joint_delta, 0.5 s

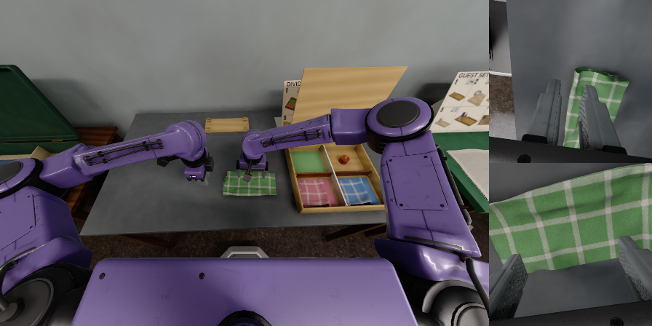R joints 104 15 54 97 -60 -67 95, 458 -30 91, 0 0 -100, 5 100 0, 94. L joints 80 52 98 128 -57 -115 21, 380 139 202, 0 0 -100, 100 -5 0, 22. Torso joints 807. Base. Head 0 57. Camera 120 0 709, 54 0 -84, 0 -100 0

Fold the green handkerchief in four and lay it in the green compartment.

R449468476460456545485459 B500500500 E500500
